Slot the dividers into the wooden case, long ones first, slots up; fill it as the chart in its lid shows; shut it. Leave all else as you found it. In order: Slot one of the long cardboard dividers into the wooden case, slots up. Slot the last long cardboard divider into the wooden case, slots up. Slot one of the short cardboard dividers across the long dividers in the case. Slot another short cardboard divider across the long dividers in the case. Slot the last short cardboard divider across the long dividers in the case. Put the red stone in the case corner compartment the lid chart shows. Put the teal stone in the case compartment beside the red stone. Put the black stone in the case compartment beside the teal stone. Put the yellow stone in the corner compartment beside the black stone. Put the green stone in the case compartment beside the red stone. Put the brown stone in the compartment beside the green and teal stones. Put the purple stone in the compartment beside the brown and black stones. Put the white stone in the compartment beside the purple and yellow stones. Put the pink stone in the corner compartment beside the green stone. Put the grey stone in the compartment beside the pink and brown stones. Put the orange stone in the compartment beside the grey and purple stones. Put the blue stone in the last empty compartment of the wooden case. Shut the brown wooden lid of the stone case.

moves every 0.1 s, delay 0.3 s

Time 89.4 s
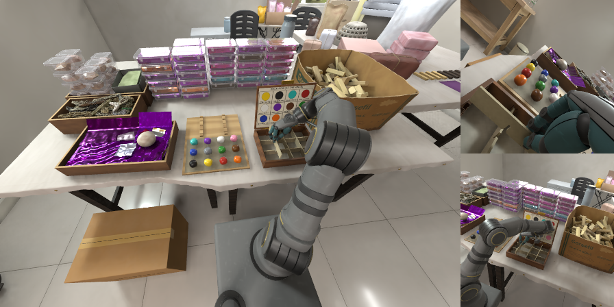C551 R547613361484599495401484497000t512535604i520543606m505545605e550553298

hold
hold
hold
R500500500500499501500
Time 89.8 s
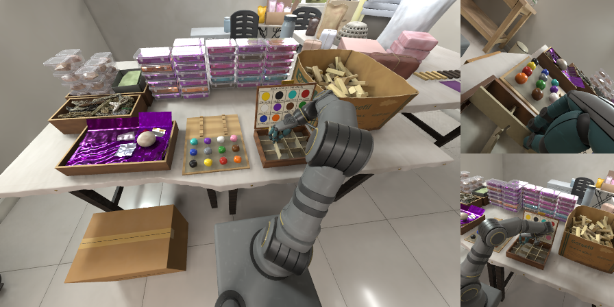C551 R547614361483599499402483496000t512535604i520543606m505545605e550552298

hold
R500500500499498501500
hold
hold
R500500500500500500500
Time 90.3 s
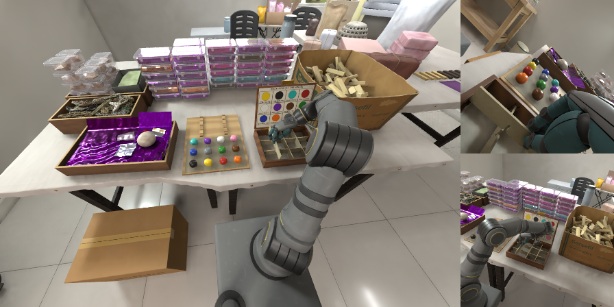C551 R547614361483599499402483496000t512535604i520543606m505545605e550552297

hold
Rt507536476i493476485
hold
R500500501
